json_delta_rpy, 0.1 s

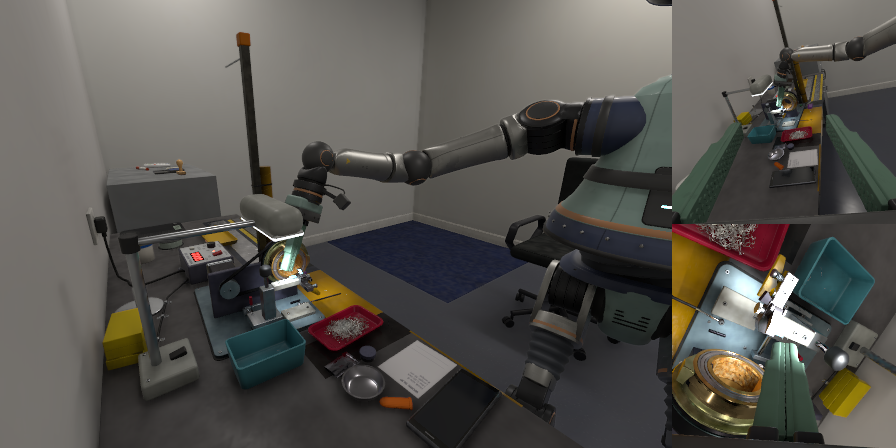R 559 -541 131, 42 1 -91, 89 19 41, 0. L 471 103 349, 2 -100 -7, -98 -1 -18, 80. Camera 906 -73 394, -69 -66 -30, -69 73 -1

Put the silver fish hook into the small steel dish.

{"right": {"position": {"x": -1.1, "y": 1.2, "z": 3.6}, "rotation": {"roll": -0.7, "pitch": -0.4, "yaw": 0.7}, "grip": 0.02}}
